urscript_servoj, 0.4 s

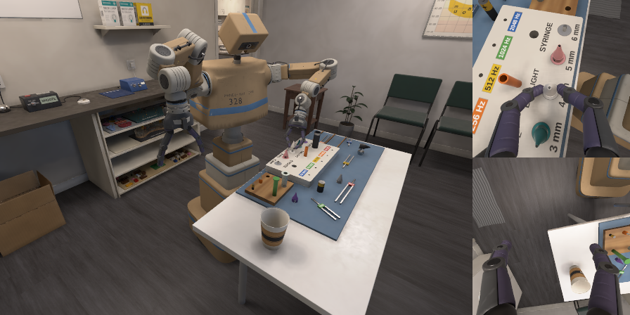R joints 139 14 124 67 65 57 99, 417 -527 251, 0 0 -100, 0 100 0, 126, tips 0 -74 146, 0 74 147. L joints 107 39 -117 129 -36 -18 -160, 370 104 79, 27 -50 -82, -87 -49 1, 18, tips 0 16 146, 0 -18 147. Torso joints 381. Base. Camera 1064 -828 634, -68 55 -49, 62 78 2
servoj([2.4233, 0.2464, 2.1700, 1.1720, 1.1281, 1.0031, 1.7343]) # right
rq_move(0) # right
set_thumb([0.000, -0.074, 0.146]) # right
set_index([0.000, 0.074, 0.147]) # right
servoj([1.8604, 0.6823, -2.0438, 2.2602, -0.6341, -0.3136, -2.7922]) # left
rq_move(219) # left
set_thumb([0.000, 0.016, 0.146]) # left
set_index([0.000, -0.018, 0.147]) # left
set_torso([0.381])
set_base([0.000, 0.000, 0.0000])

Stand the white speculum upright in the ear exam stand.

servoj([1.8258, 0.6850, -2.0530, 2.2479, -0.6144, -0.3323, -2.8276]) # left
rq_move(250) # left
set_thumb([0.000, 0.010, 0.144]) # left
set_index([0.000, -0.009, 0.144]) # left
